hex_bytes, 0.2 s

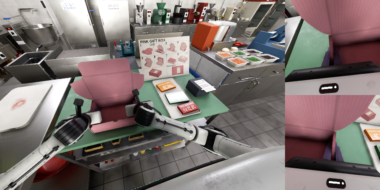R -41 458 384, -18 62 77, 97 1 23, 10. L -274 458 323, -18 62 76, 97 1 22, 9. Base. Head -15 46. Camera 478, 0 72 70, 100 0 0

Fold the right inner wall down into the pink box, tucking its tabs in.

8667F87C580A7BD7F8EF9800800800800800800F66800800800800800
